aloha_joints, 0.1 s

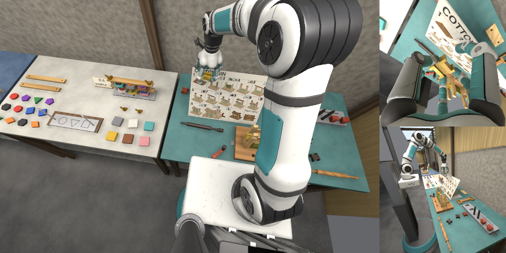R joints -21 27 97 0 55 122, 577 201 1112, 0 0 -100, -19 -98 0, 39, tips 0 -25 147, 51 -17 146, 16 23 147, -16 23 147, -50 -16 147. Torso joints 798. Base. Camera 4 199 1723, 43 7 -90, 16 -99 0
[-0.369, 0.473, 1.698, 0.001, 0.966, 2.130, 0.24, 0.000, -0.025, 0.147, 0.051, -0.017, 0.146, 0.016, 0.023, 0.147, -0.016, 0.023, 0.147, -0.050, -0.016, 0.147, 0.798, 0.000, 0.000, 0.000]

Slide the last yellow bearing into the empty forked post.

[-0.292, 0.379, 1.836, 0.000, 0.924, 2.037, 0.15, 0.000, -0.017, 0.144, 0.051, -0.017, 0.146, 0.013, 0.016, 0.144, -0.013, 0.016, 0.145, -0.050, -0.016, 0.147, 0.798, 0.000, 0.000, 0.000]
